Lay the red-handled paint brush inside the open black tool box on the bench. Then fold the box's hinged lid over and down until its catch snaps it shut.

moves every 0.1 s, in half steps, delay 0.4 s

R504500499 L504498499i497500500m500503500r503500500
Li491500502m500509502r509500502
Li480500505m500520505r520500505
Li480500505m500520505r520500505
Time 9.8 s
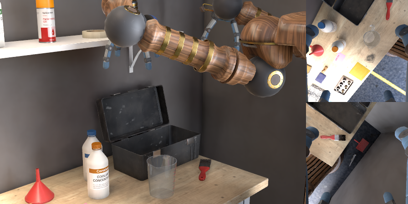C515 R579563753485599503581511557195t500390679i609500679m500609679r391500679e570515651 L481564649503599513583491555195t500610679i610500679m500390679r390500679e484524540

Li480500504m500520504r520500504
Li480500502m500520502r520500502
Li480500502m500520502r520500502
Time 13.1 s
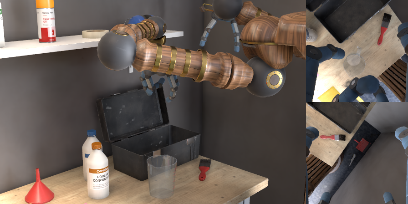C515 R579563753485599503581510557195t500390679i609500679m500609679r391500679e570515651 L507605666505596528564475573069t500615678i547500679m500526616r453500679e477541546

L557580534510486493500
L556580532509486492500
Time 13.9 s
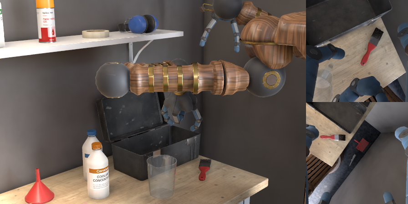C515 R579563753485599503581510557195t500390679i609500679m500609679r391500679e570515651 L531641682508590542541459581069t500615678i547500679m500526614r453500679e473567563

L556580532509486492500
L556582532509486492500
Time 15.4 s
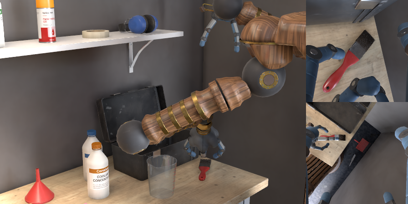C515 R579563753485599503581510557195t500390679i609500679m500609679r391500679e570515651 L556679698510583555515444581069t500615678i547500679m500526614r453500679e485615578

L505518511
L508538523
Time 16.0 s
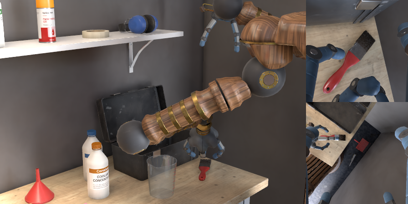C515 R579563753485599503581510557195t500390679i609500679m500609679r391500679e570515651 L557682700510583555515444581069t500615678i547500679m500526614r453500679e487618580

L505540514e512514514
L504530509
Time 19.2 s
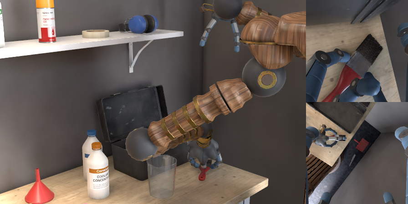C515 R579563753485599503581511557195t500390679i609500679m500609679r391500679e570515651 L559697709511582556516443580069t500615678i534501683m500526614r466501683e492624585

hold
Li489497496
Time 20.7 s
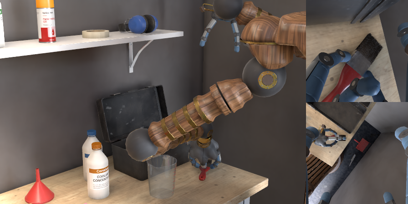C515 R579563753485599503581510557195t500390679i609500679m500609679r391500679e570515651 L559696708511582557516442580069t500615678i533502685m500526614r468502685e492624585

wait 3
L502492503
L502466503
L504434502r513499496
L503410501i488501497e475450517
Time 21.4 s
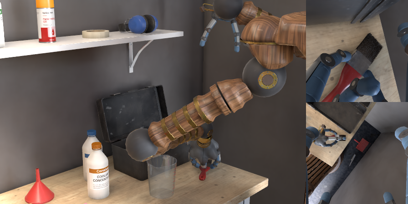C515 R579563753485599503581510557195t500390679i609500679m500609679r391500679e570515652 L559696708511582557516442580069t500615678i533502686m500526614r468502686e492624585

L500400500500502500500i489501498r512500497
L495400503500504500500i489500498
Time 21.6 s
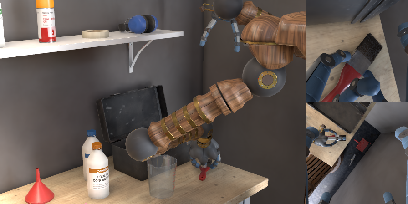C515 R579563753485599503581510557195t500390679i609500679m500609679r391500679e570515652 L558696708511582556516443580069t500615678i533500686m500526614r468501686e491624585

L482406512498506501500
L468412524498506501500
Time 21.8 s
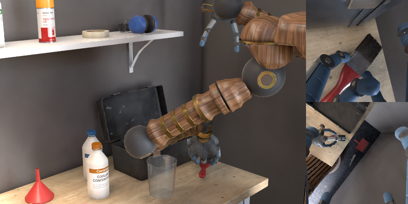C515 R579564754485599503581511557195t500390679i609500679m500609679r391500679e570515651 L558689709511582556516443580069t500615678i533499686m500526614r467499686e490621586

L450426536500506500500
L438442544500508500500
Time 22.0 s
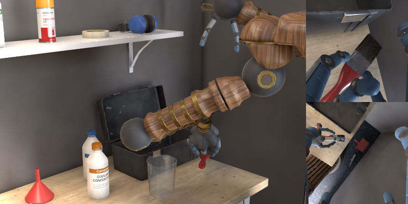C515 R579563754485599503581511557195t500390679i609500679m500609679r391500679e570514651 L558678709511582556516442580069t500615678i534499687m500526614r468499686e487615588

L427460549500510500500
L422474553500510500500
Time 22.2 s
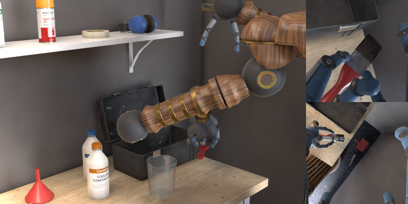C515 R579563753485599503581510557195t500390679i609500679m500609679r391500679e570515651 L556667710512582556518443580069t500615678i534499688m500526614r468499687e484608589

L421484554502508499500
R504500499 L419494555502508499500
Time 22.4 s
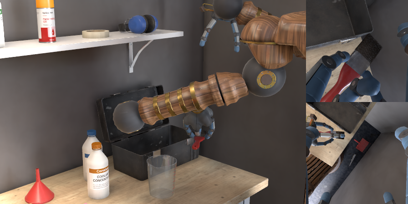C515 R579563754485599503581511557195t500390679i609500679m500609679r391500679e570515651 L551659714513582555520443580069t500615678i534499688m500526614r468499687e481600590

L419506555501508502500
L422512553501506502500
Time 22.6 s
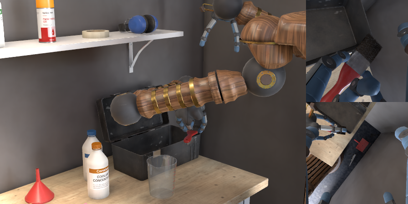C515 R579563754485599503581511557195t500390679i609500679m500609679r391500679e570515651 L540654721516583554524444579069t500615678i534499688m500526614r468499687e479592592

L435516544501504502500
L450518534501504502500
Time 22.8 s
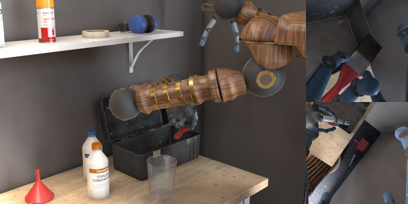C515 R579563753485599503581510557195t500390679i609500679m500609679r391500679e570514651 L533652726518582554526443578069t500615678i534499688m500526614r468499687e479591592

L475512517
L495502503
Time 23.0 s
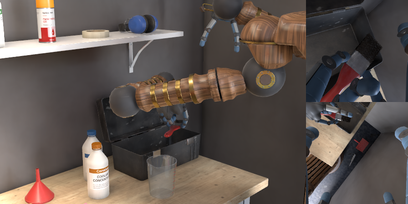C515 R579563753485599503581510557195t500390679i609500679m500609679r391500679e570515651 L524653732520582553528443577069t500615678i534499688m500526614r468499687e479589595

hold
hold
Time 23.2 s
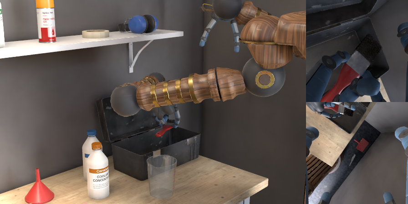C515 R579563754485599503581510557195t500390679i609500679m500609679r391500679e570515651 L516655737521582553530443577069t500615678i534499688m500526614r468499687e480590598

L504524499
L503552501500498500500
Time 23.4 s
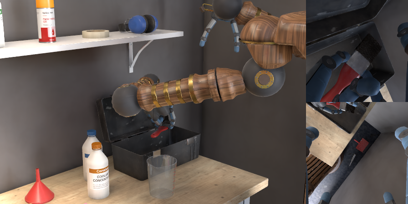C515 R579564754485599503581510557195t500390679i609500679m500609679r391500679e570514651 L512657740521582553531443576069t500615678i534499688m500526614r468499687e481591599

L502572499
L502580499500498500500
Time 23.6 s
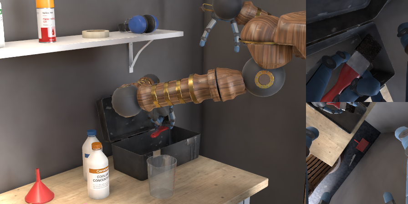C515 R579563753485599503581511557195t500390679i609500679m500609679r391500679e570514651 L512656739521582553531443576069t500615678i534499688m500526614r468499687e481591599

L501582497
L502580499501498502500
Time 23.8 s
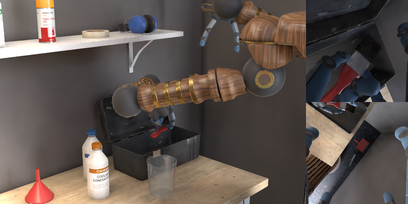C515 R579563753485599503581511557195t500390679i609500679m500609679r391500679e570514651 L512658739521582553531443576069t500615678i534499688m500526614r468499687e481592599

L503578498501496502500
L503570498
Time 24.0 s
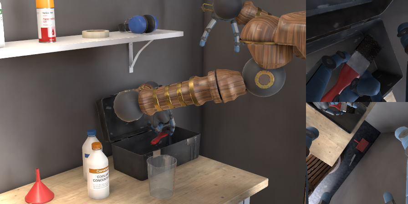C515 R579563754485599503581511557195t500390679i609500679m500609679r391500679e570515651 L512667739521582553530443576069t500615678i534499688m500526614r468499687e482596599

L502552499
L502534499
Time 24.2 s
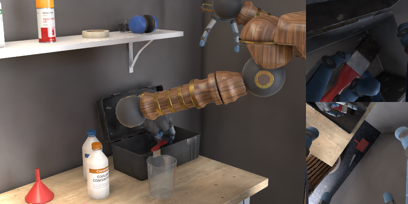C515 R579563754485599503581511557195t500390679i609500679m500609679r391500679e570515651 L512676739521582553530443577069t500615678i534499688m500526614r468499687e484601600

L503514501
hold
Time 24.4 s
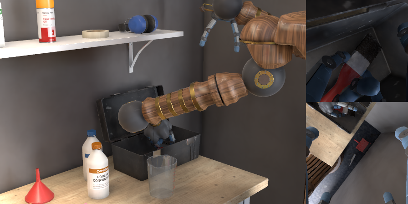C515 R579563753485599503581511557195t500390679i609500679m500609679r391500679e570514651 L512685739520582554529443577069t500615678i534499688m500526614r468499687e486606600

hold
Li508502500r492501500
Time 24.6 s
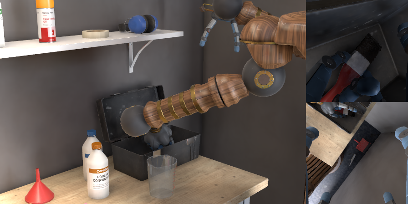C515 R579563753485599503581511557195t500390679i609500679m500609679r391500679e570514651 L511692739520582554529443577069t500615678i534499688m500526614r468499687e487609600

Lr492502500
Li508503500r492502500
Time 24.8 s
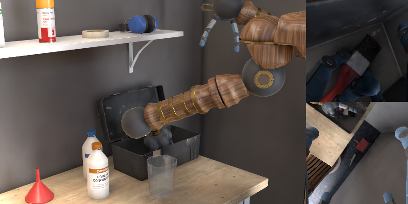C515 R579563753485599503581511557195t500390679i609500679m500609679r391500679e570514651 L511694739519582554529443577069t500615678i534499688m500526614r468499687e488610600

Li508501499r492501499
Li508499499r492499499
